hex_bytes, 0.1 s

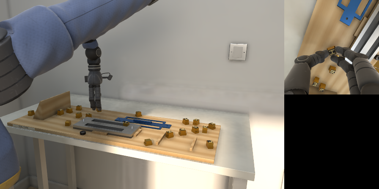R -223 376 1191, 4 100 -8, 4 -8 -100, 9, tips 0 -19 176, 15 19 178, -15 7 177. Base. Camera 447, 0 26 97, 100 -1 0

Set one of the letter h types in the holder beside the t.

90E8EA8297C17D7983FFF800800800800800800800800800800800800
